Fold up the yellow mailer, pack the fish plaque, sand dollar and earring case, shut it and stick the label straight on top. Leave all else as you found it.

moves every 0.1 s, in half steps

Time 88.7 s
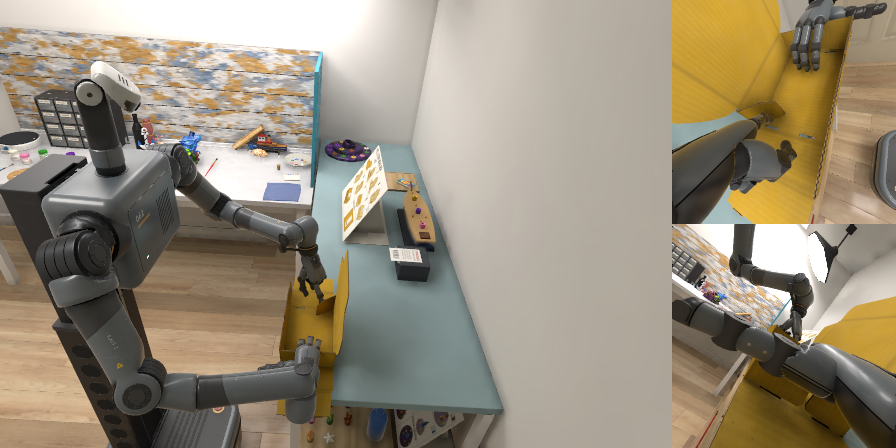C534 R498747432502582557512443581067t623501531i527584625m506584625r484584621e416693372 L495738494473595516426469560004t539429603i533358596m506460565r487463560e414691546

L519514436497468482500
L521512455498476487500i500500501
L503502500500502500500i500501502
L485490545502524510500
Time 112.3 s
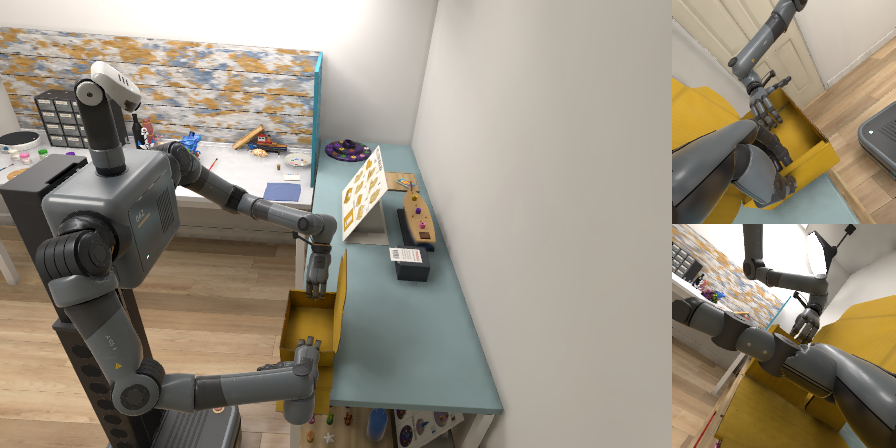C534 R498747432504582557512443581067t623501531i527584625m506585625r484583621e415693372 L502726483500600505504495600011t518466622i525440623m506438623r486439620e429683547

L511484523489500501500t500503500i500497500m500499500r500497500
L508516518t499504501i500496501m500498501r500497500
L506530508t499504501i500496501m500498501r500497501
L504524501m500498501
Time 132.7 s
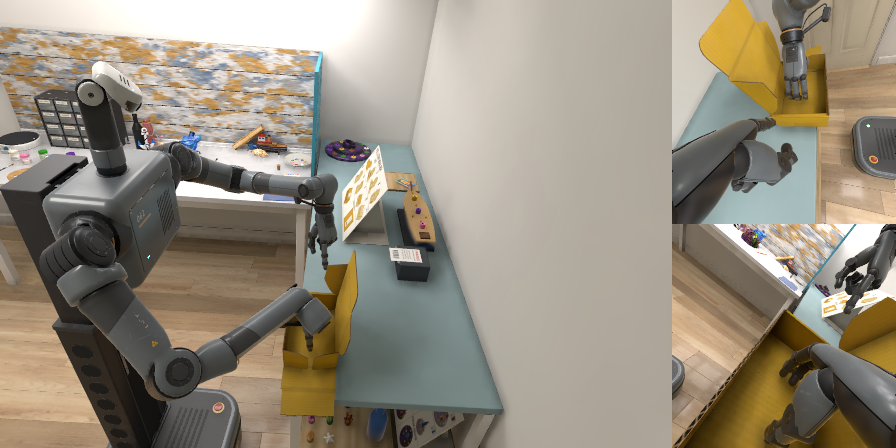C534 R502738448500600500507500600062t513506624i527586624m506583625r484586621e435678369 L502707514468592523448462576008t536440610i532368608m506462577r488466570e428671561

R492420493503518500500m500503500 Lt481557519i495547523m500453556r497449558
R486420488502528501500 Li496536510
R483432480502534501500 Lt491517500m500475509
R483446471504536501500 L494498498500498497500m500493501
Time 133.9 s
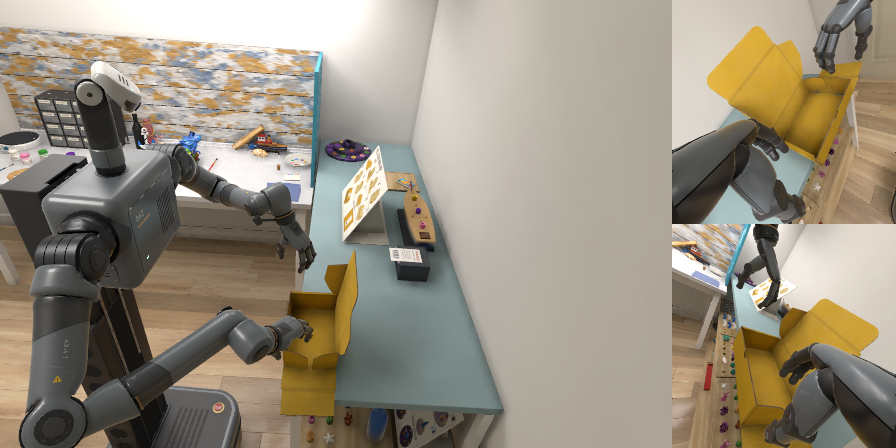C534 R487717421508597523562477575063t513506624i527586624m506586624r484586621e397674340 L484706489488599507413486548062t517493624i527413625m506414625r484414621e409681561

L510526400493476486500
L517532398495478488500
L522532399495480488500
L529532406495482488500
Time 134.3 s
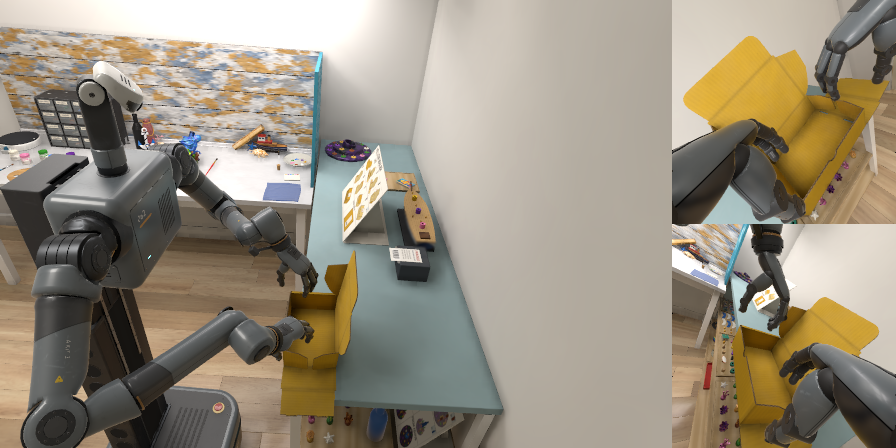C534 R487717421508597522563478575063t513506624i527586624m506586624r484586621e397674340 L488711470495600502406495535062t517493624i527413625m506414625r484413621e416690547

L553534424495488490500
L572534446
L553522472
hold
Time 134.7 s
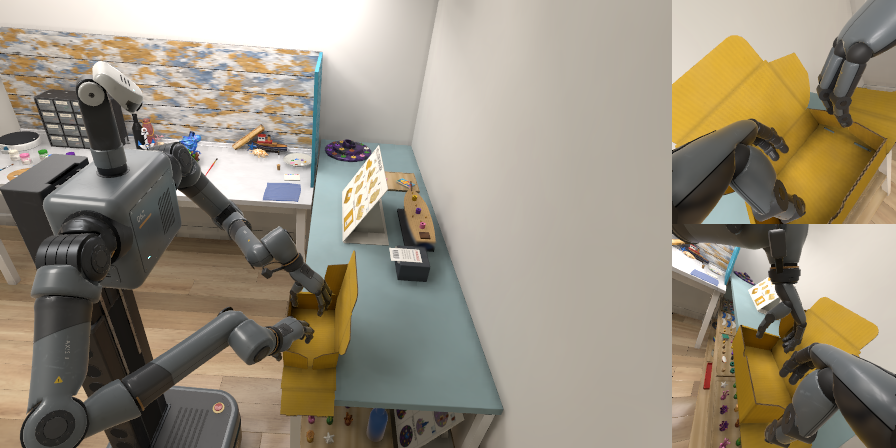C534 R487717421508597522563478575063t513506624i527586624m506586624r484586621e396674340 L499717456499600500405499530062t517493624i527413625m506414625r484413621e424693535

hold
hold
hold
hold
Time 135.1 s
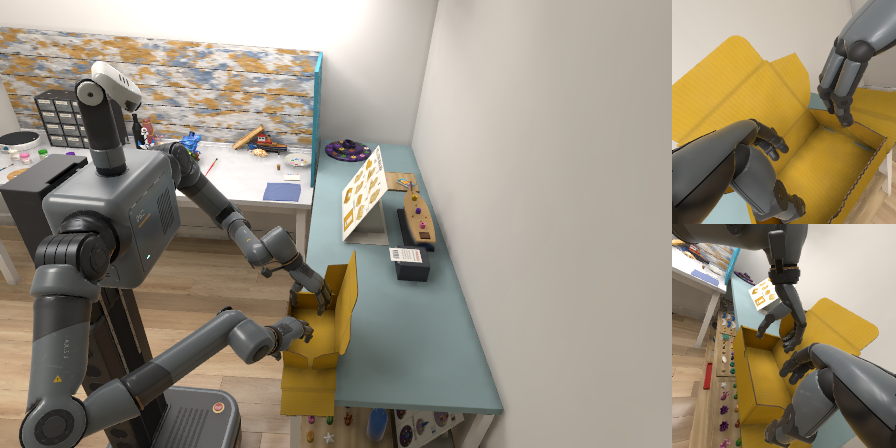C534 R487717421508597522563478575063t513506624i527586624m506586624r484586621e397674340 L499717457499600500405500530062t517493624i527413625m506414625r484413621e424693535

hold
hold
hold
Rt512502500i501507500m500492500r501494500
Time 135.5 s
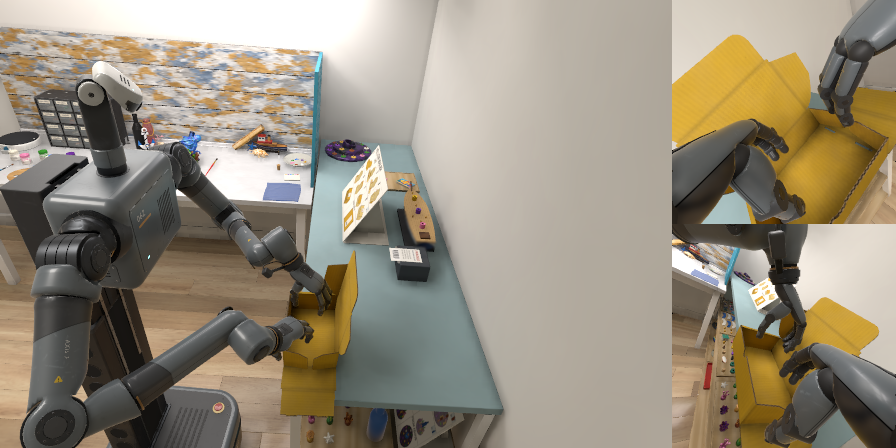C534 R487717421508597522563478575063t513506624i527586624m506586625r484586621e397674340 L499717457499600500405500530062t517493624i527413625m506414625r484413621e424693535

Rt518517500i501505501m500491502r501489501
Rt518525500i502515498m500486498r501485498
Rt516533493i502515497m500485496r501485497
Rt511534488i502515496m500485495r501486496
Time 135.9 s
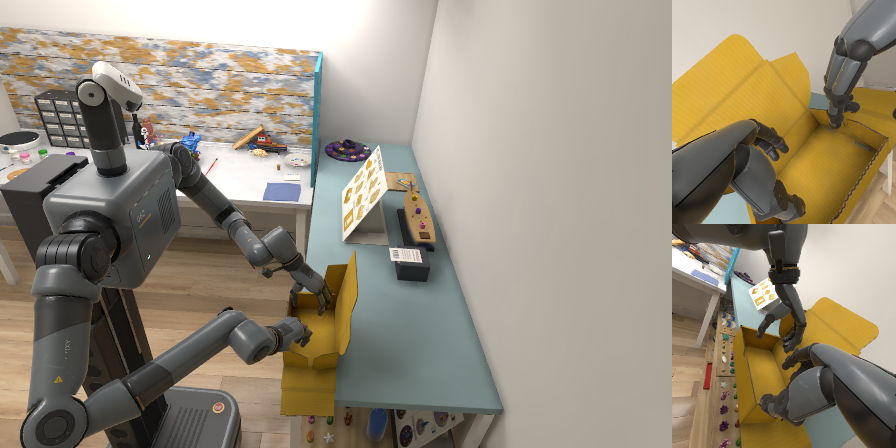C534 R487717421508597522563478575032t537537621i529604623m506568622r486568619e397674340 L499717457499600500405499530062t517493624i527413625m506414625r484413621e424693535

Rt505533484i502515494m500486494r501486495
Rt500528484i502515494m500487493r501487494
Ri502514493m500487493r501487494
Ri502514492m500488492r501488493
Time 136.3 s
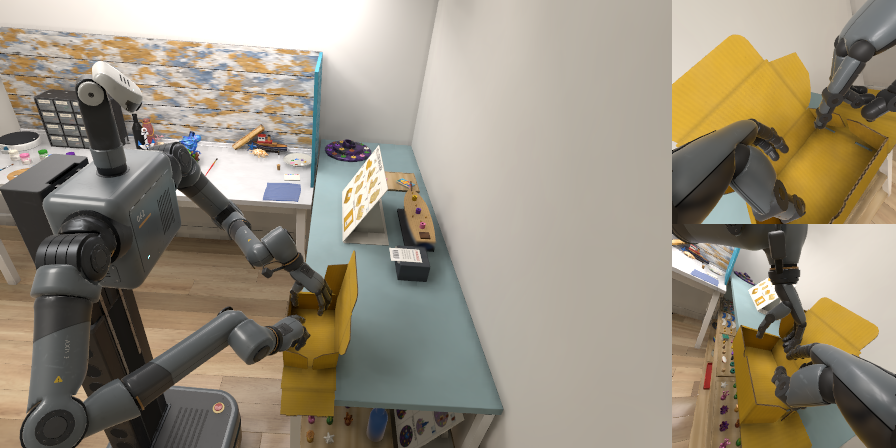C534 R487717421508597522563478575001t539569604i531622615m506550614r487551612e397674340 L499717457499600500405499530062t517493624i527413625m506414625r484413621e424693535

Ri501511492m500489491r501489492
Ri501508493m500490490r501489491
Ri501505495m500491490r501490491
R503500497499500502500m500491489r501491490 L500506500501498498500
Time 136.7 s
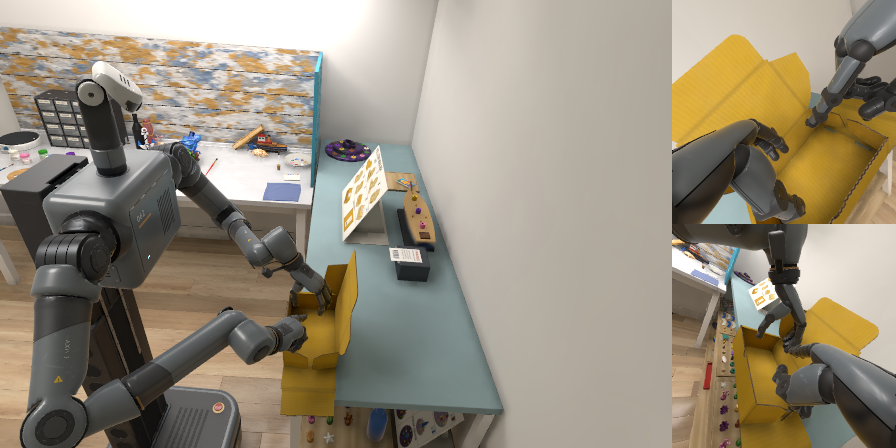C534 R487717421508597522563478575000t539570603i532631609m506537601r488536600e397674340 L499717457500600500405500530062t517493624i527413625m506414625r484413621e424693535

R512500481491500513500i501506495m500492489r501492490 L514542496500496497500
R522500463480500525500m500493489r500493489 L527580494
R528498456476500530500i501505495m500495489r500494489 L524598494498498499500
R528498456476500530500i501505495m500497492r500494489 L515596498
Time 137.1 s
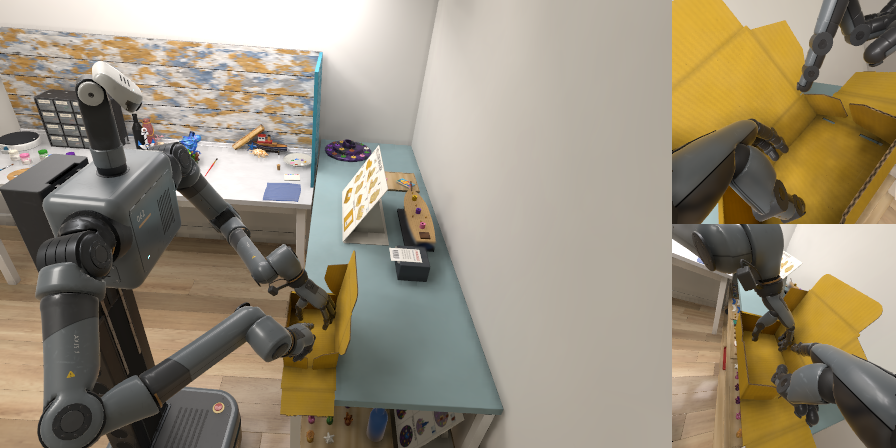C534 R491717413490599509565500576000t539570603i532636605m506529586r488527586e406670340 L504734456500600500404500528062t517493624i527413625m506414625r484413621e423694533

R525498456475498529500i501505495m500500494r500496490 L506576500
R523496456475498529500t500500499i501505494m500501495r500499493 L500550500
R523498456476500530500i501505494m500501495r500501495 L497526500
R527500454476500530500i501505494m500502495r500501496 Lm500498500
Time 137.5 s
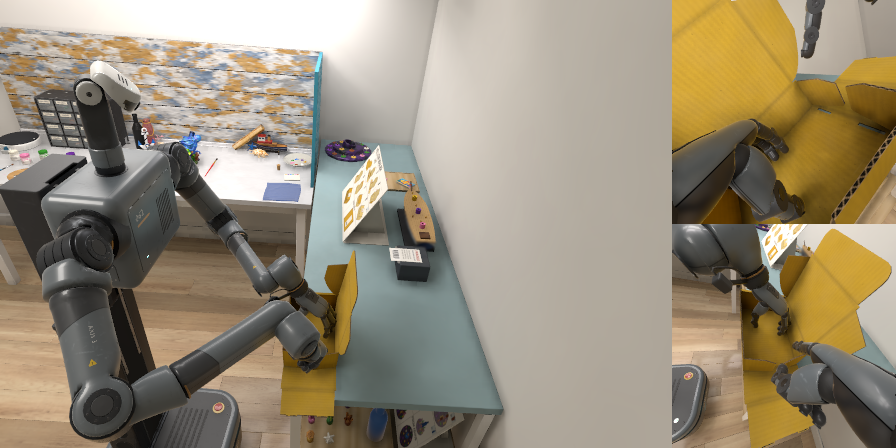C534 R495717402468594491561528574000t539571602i533641599m506529579r488525576e419665342 L504741455502600499404502528062t516492624i527414625m506414624r484413621e421696531

R531502455475500529500m500502496r500502496
R530502460476500527500i500503496m500502496r500502496
R517500475485500517500m500502496r500502496
R508500491495500506500m500502496r500502496 Lt501500500i500500499m500498501
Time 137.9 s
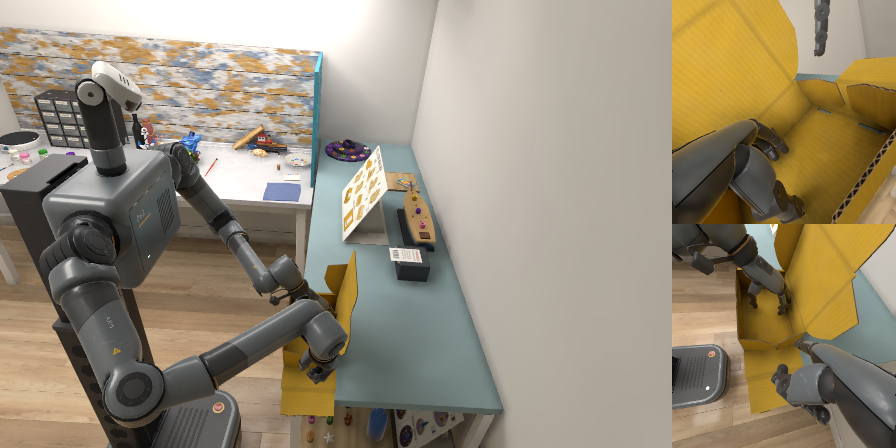C534 R499716395453586479555547569001t539571602i533643596m506532573r488528571e430661347 L505741455502600499404502528062t516493623i527414625m506415624r484413621e421696531

Rm500503497r500502496
Ri500502497m500503497r500502496
Rm500503497r500502497
Rm500503497r500503497
Rm500503497r500503497 Lt502500501i500500501
R506502500m500503497r500503497
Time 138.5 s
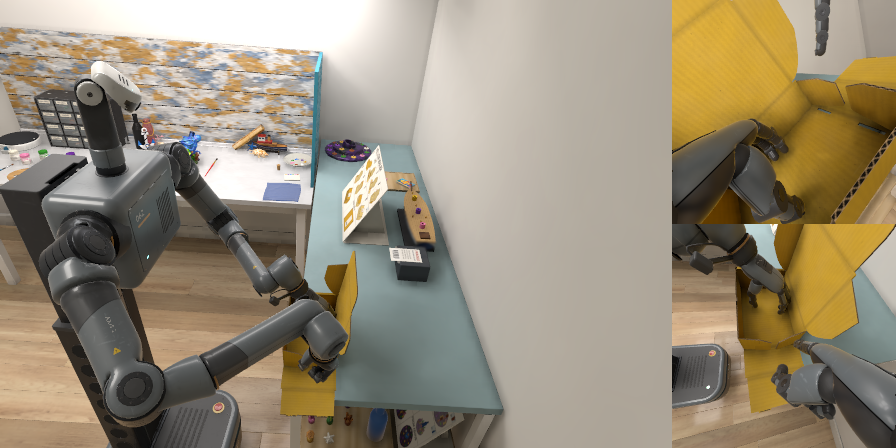C534 R499716395453586479555547569003t539571602i533643597m506538567r488533564e430661348 L505741455502600499404502528062t516493623i527414624m506414624r484413621e421696531

Rm500503497r500503497
Rr500503497 Lm500497502
Rr500503497
hold
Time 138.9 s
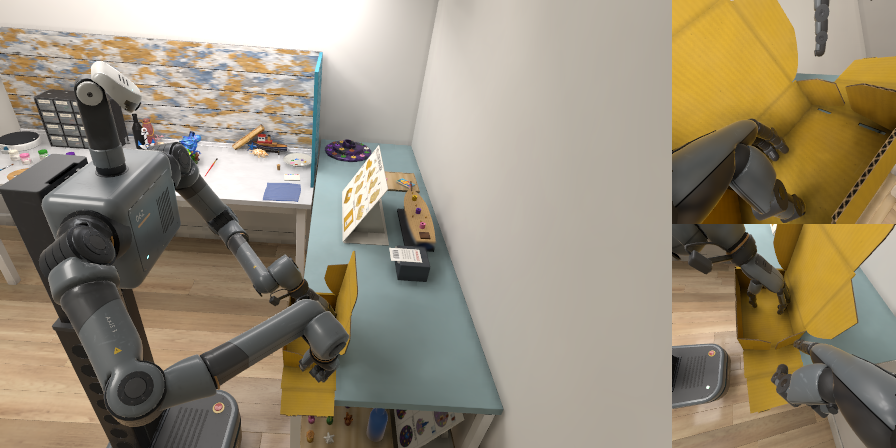C534 R499716395453586479555547569005t539571602i533643597m506541564r487537560e430661348 L505741455502600499404502528062t516493624i527414625m506415625r484413621e421696531

R503520500
R503554500
R502578501 Lt502501500m500496501
R500582503500500497500
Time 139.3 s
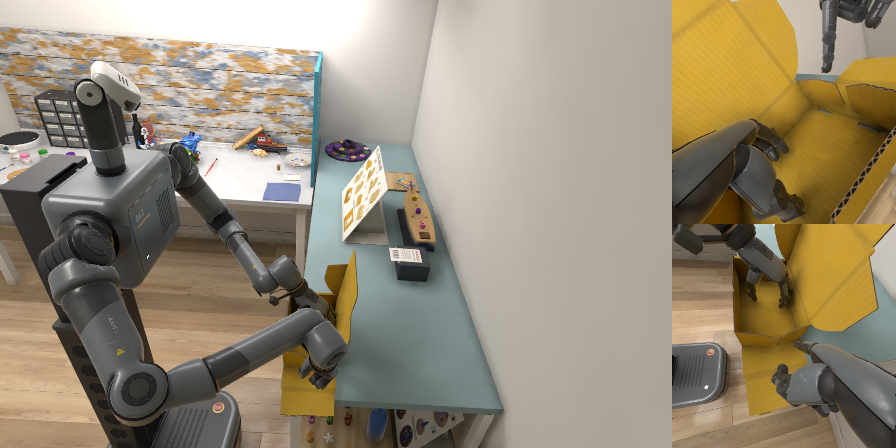C534 R499726395453586479555547569005t539571602i533643597m506541564r487537559e430665350 L505741455502600499404502528061t516492624i527414625m506415625r484413621e421696531

R491570516501504490500
R479546540500508479500
R470526556500514473500 Lt503500500m500495501
R473514561500520473500
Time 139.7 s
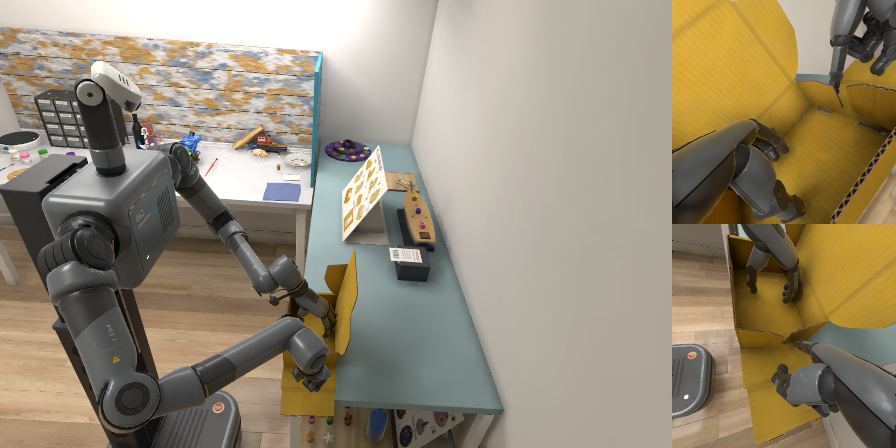C534 R496737401461590481563541566005t539571602i533643597m506541564r487537559e423671349 L505741455502600499404502528062t516493624i527414625m506415625r484413621e421696531

R484512563500524476500i501504494
R499510565502528480500 Lt503501500
R513512562502530483500
R526514555503530484500i501504494 Lm500495501
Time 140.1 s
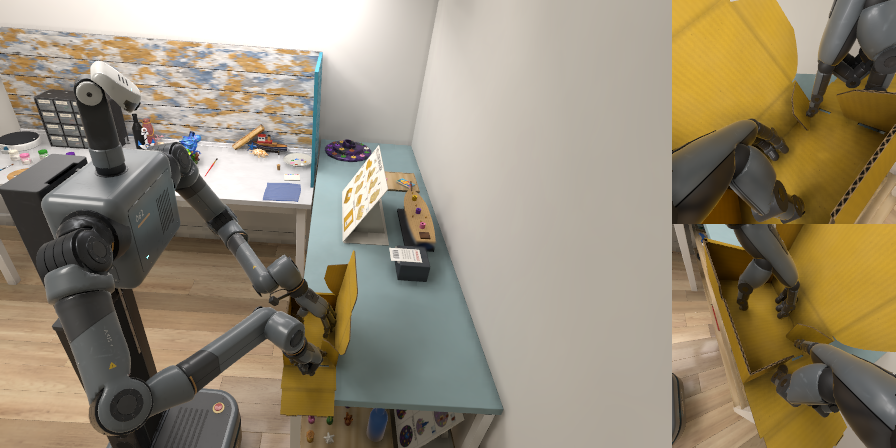C534 R494739416475596488583527549005t539570602i533644596m506541564r487537559e418678352 L505741455502600499404502529062t517492623i527414625m506414625r484413621e421696532

R519508527502514491500t500501497 Lt503501500
R495498482499488504500
R480484447497474513500t500501499i501504494
R477470432497472513500t500500501i501504494 L497522500502498501500
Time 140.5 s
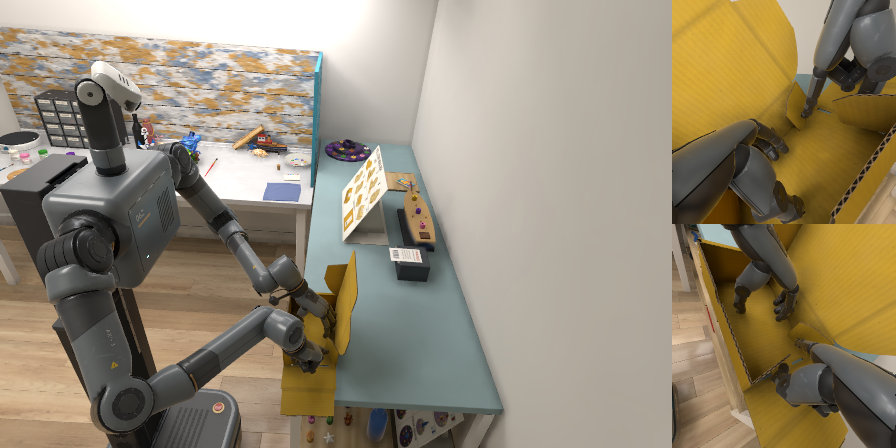C534 R494739415475596487581528551005t539571600i534645593m506541564r487537559e418677351 L505741455502600499404502529062t517493623i527414625m506414624r484413621e421696532

R476450431498478509500i501504494
R470430437496488502500t500500501i500501498 Lt503501501
R471430445496486499500i500498502
R475446449497474500500i500498503 Lm500494501
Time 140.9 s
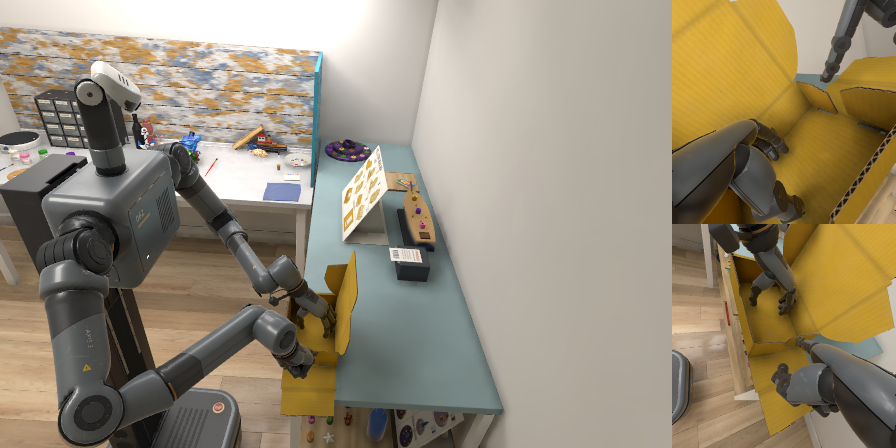C534 R487725402476595481574530561005t539571601i534646593m506541564r487537559e412666340 L504741455502600500404502528062t516492623i527414625m506414625r484413621e421696531

R483468456497466500500
R491490465500464500500i500501499
R497518473502468501500i500499500
R497548482500476503500i500499501
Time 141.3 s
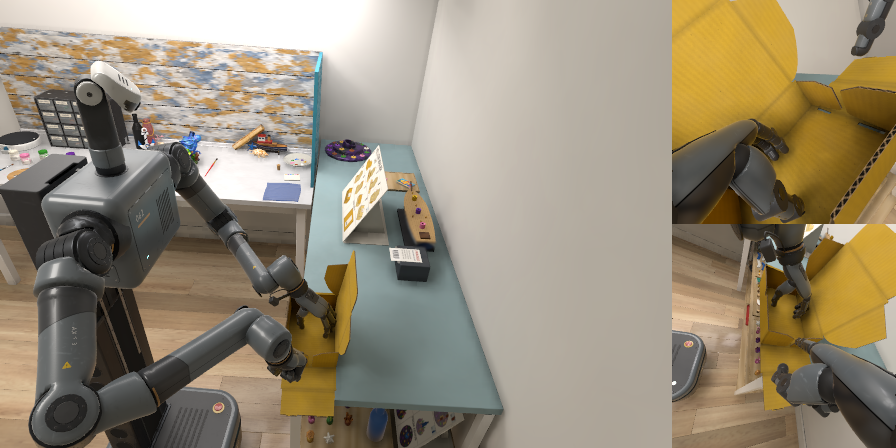C534 R484722394483595475556530577005t539571601i534645594m506541564r487537559e409660335 L505741455502600500404502528062t516492624i527414625m506414625r484413621e421696531

R502570491499484502500i500498502
R510578501499488502500 Lt504502501
R519562512496484502500
R533528523493474502500 Lt504502500
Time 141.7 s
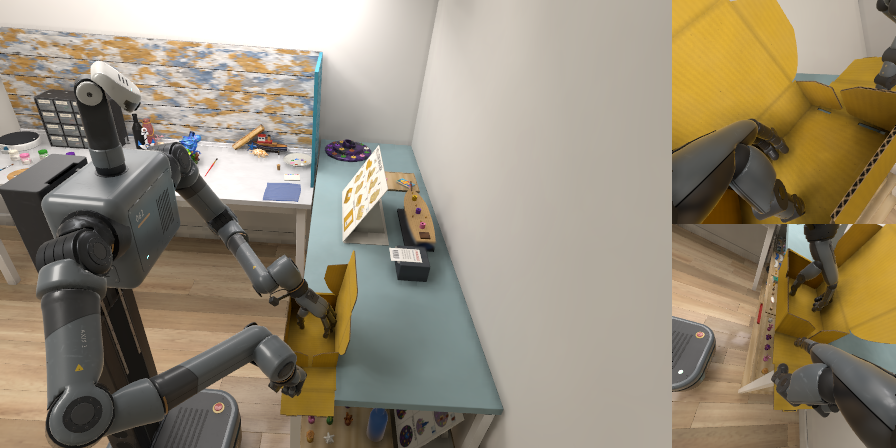C534 R486737394485595472546532583004t539571601i533643596m506541564r487537559e411666339 L505741455502600500404502528062t516492624i527414625m506413625r484413621e421696531

R540504533492468503500 Lt502498500i500501500m500500499
R543494535490466505500 Lt501490500i500505500m500503500
R536494537492464503500 Lt501482499i499509500m500506500
R527496545494462500500 Lt501483499
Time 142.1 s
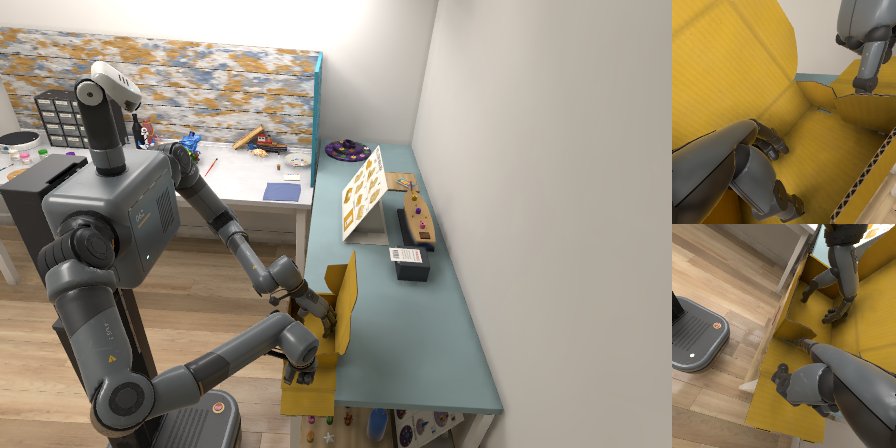C534 R494737401490592462522539589004t539571601i533643596m506541564r487537559e425667347 L505741455502600500404502528060t516492624i527417625m506414624r484413621e421696531

R503500551498470499500 Lt502487499i500505499m500504500
R470502556500484500500i500500501 Lt502493500i500501500m500500499
R474502530500498500500 Lt502496500i500498500m500498500
R516502482502506501500i500500499 Lt502499500
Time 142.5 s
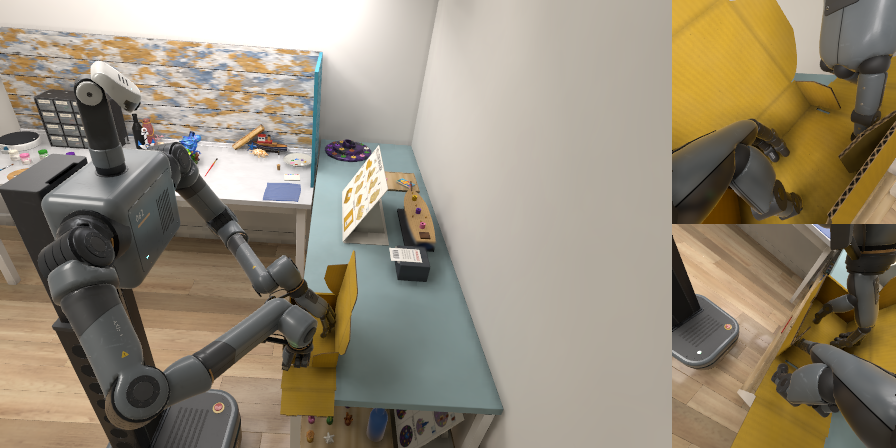C534 R491736411496592460510540591004t539571601i533643597m506541564r487537559e427669351 L504741455501600499404502528053t515488623i527420625m506417624r484413621e421696531

R533502444506512500500i500502496 Lt502500500i500496500
R515506431515520498500i501504494 Lt501501500m500499500
R490508433524526494500i501504494 Lt501501500i500495500
R476508439526526491500
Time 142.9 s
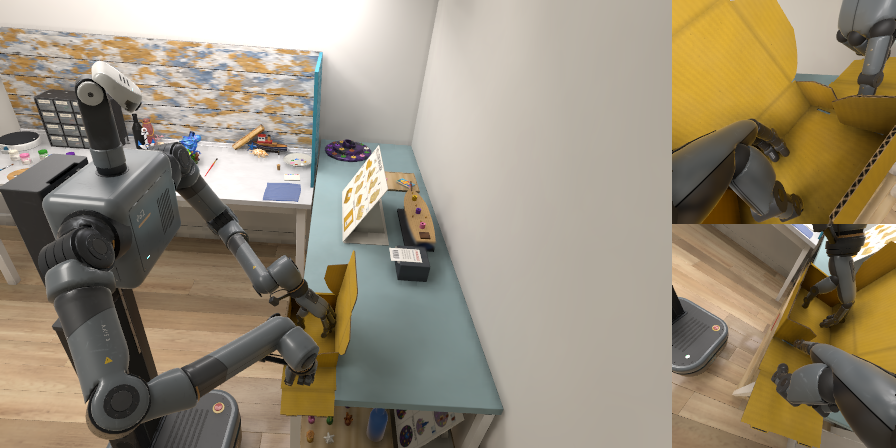C534 R493737398494595471524530592004t539571601i533643596m506541564r487537559e419667344 L504741455502600499404502528055t515490623i527420625m506416624r484413621e421696531

R469510444526524491500e423480451 Lt501501500
R465512448525524493500 L499522504m500498501
R457516452524526491500 Li500496500
R446520453522528490500
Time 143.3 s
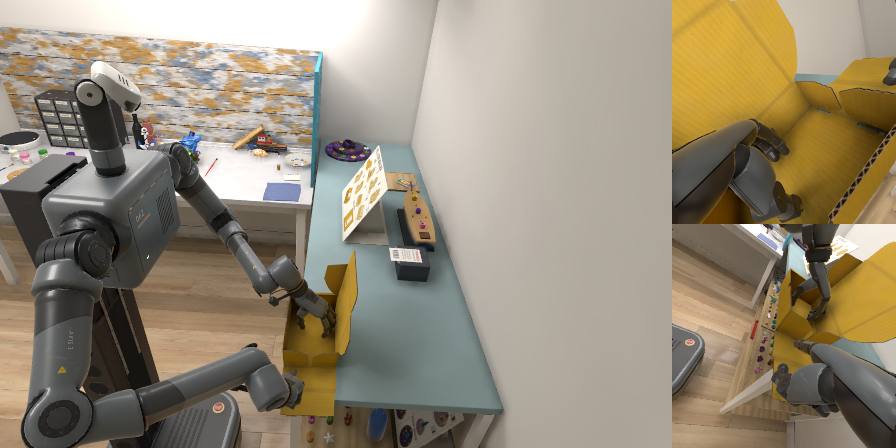C534 R485739387497600491543510590004t539571601i533643596m506541564r487537559e401662334 L504741455502600499404502528057t515490623i527417625m506417624r484413621e421696531

R438522456522528490500 Lt501501501
R432524459521530489500
R432530459519530487500
R436538460520528486500
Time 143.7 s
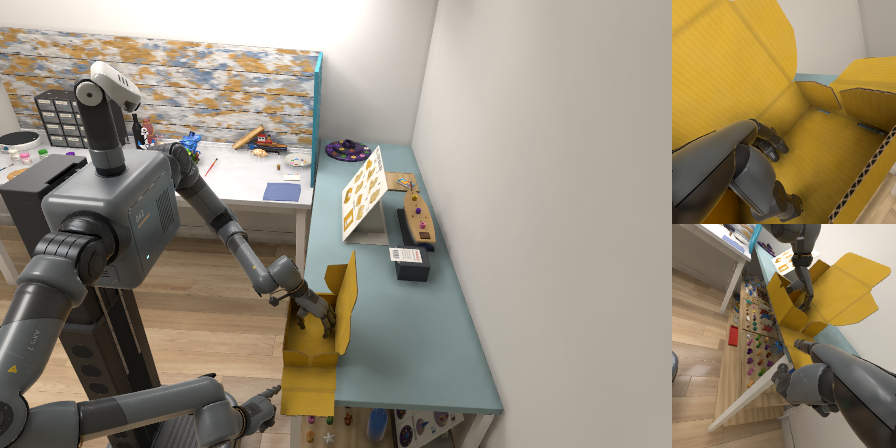C534 R470744378506600506562491578004t539571601i533643596m506541564r487537559e382654330 L504741455502600500404502528058t515490623i527415625m506417624r484413621e421696531

R454534468515522489500
R480520483 Lt501502500
R498506496
hold
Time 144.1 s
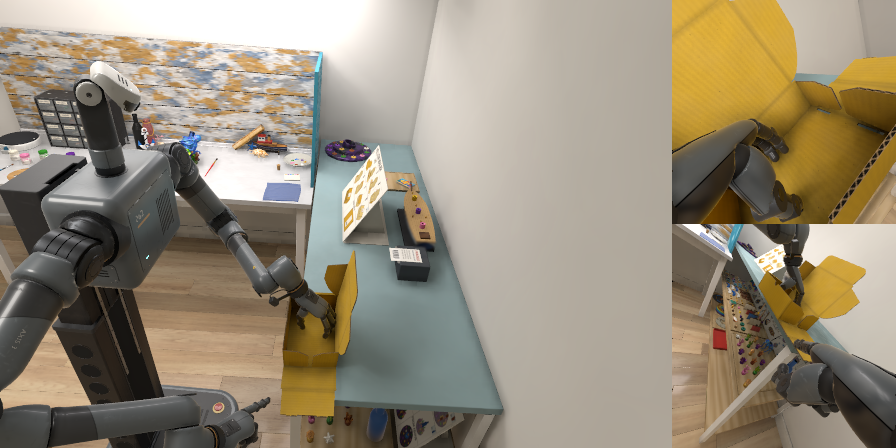C534 R464749374513599512568483571004t539571601i533643596m506541564r487537559e375653330 L504741455502600500404502528058t515490623i527415625m506417624r484413621e421696531

R502502501502500501500
hold
hold
hold
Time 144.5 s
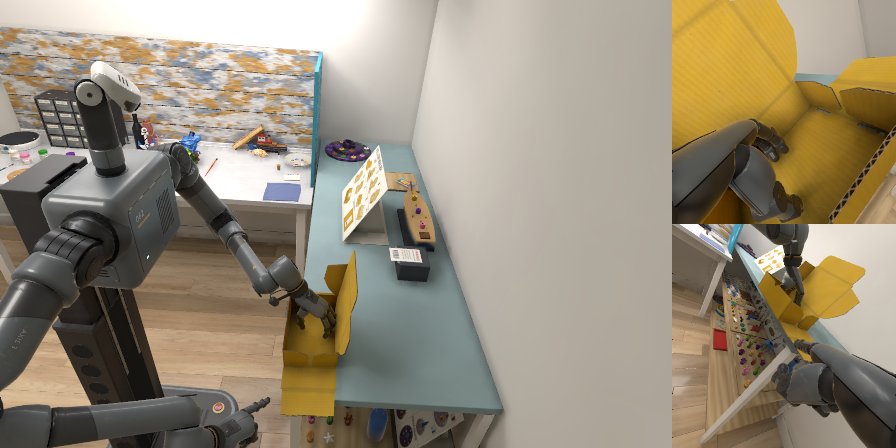C534 R464749374512598512568483571004t539571601i533643596m506541564r487537559e375653330 L504741455502600500404502528058t515490623i527415625m506417624r484413621e421696531

R503544484505504494500
R504582474512508489500
R522570490512508489500
R546534511
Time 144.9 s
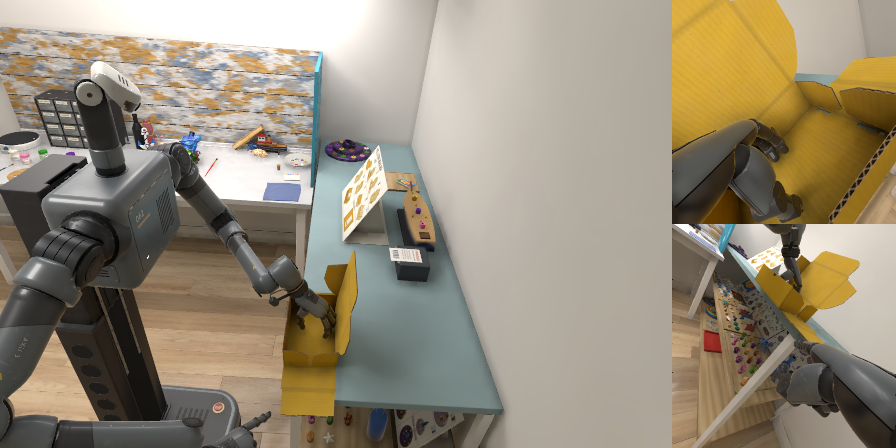C534 R465760372519596518570474566004t539571601i533643596m506541564r487537559e371667337 L504741455502600500404502528058t515490623i527415625m506417624r484413621e421696531

R557506523501500498500
R555486525
R538452517500496500500e528470480
R521420513500492500500i500504495
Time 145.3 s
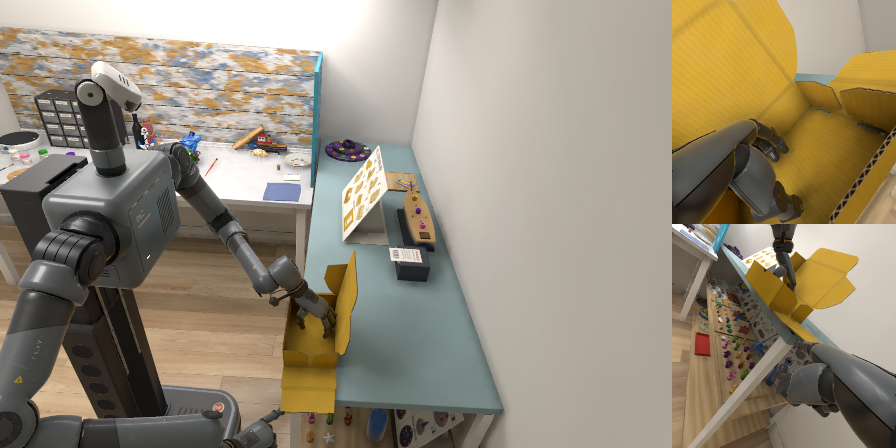C534 R476757376520596519569473567004t539571601i533643596m506541564r487537559e379668336 L505741455502600499404502528058t515491623i527415625m506417624r484413621e421696531

R518412521501490498500i501504494
R526416537503486497500i501504494
R533424553505482497500i501504494
R532436563507482495500
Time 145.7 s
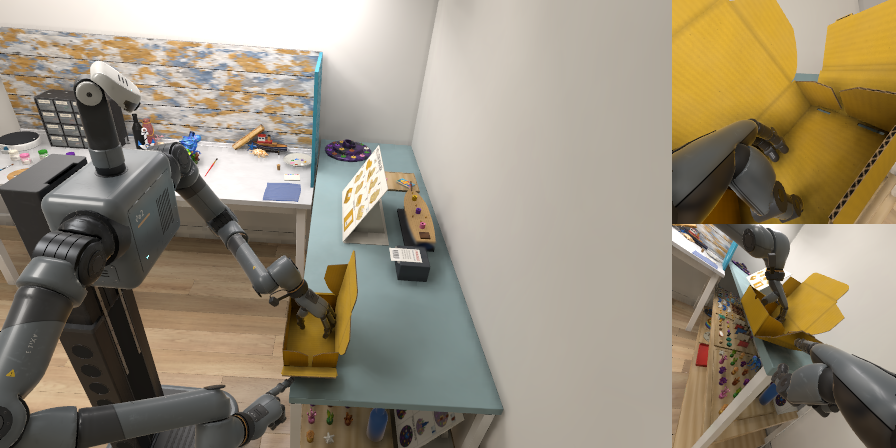C534 R481738384519595523561470573005t539571601i534645594m506541564r487537559e383660332 L504741455502600500404502528058t515490623i527415625m506417624r484413621e421696531

R533452572507482495500i501504494
R531464577505482497500i501504494
R528474580500480500500i500503494
R525484575493478505500i500502497e565510511
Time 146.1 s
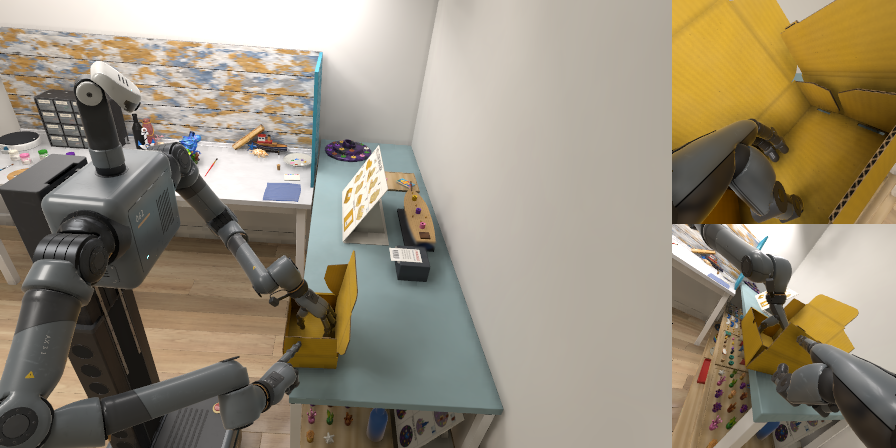C534 R487729400518594528549467580007t539571601i534649588m506541564r487537559e392664334 L505741455502600500404502528058t515490623i527415625m506417624r484413621e421696531

R521492561484476510500i500499500
R520496544475478513500i500499501
R516502533471482512500i499494508
R513504519472486510500i499491511
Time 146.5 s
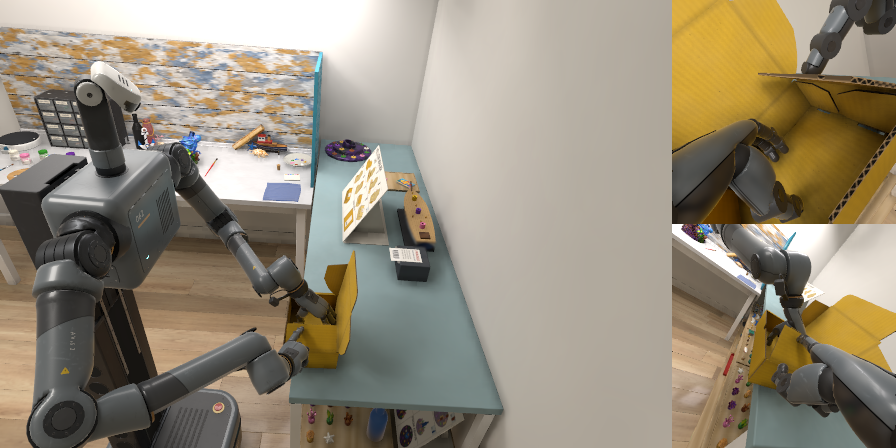C534 R491728410506599514537484591006t539571601i534648590m506541564r487537559e407664337 L505741455502600500404502528058t515490623i527415625m506417624r484413621e421696531

R502498483492500503500i499490511
R491494444511514496500i499491510
R482500420518524492500i499494507
R479508415516528490500i499496505
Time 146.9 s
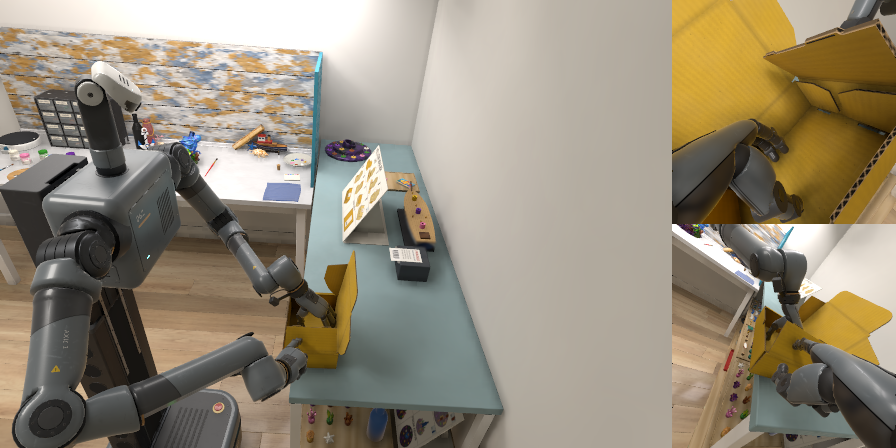C534 R489727401509598516544482588001t539571601i533638601m506541564r487537559e400660333 L505741455502600500404502528058t516491623i527415625m506417624r484413621e421696531

R479512421514530493500i500499502
R483508429511532494500i501504496
R489496445514530491500i501507492
R495484461515526489500i501506494
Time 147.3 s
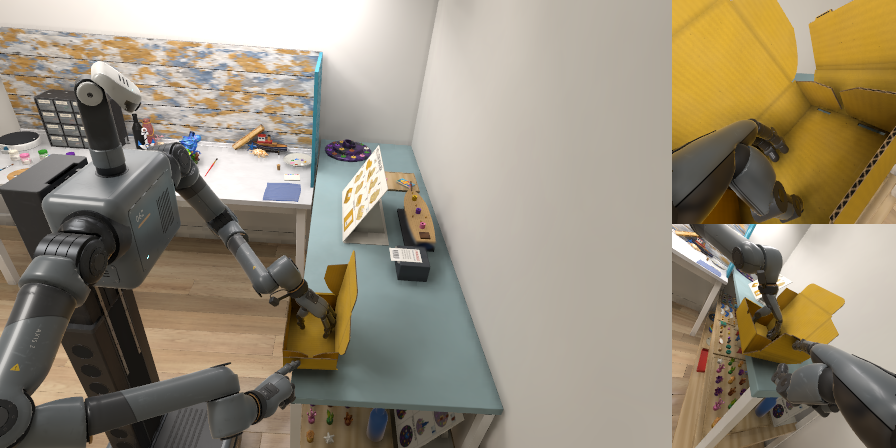C534 R485728386519595523561470573002t539571601i533640600m506541564r487537559e386655329 L505741455502600500404502528058t516490623i527415625m506417624r484413621e421696531

R500488479509516492500
hold
Ri500500499
Ri500501498
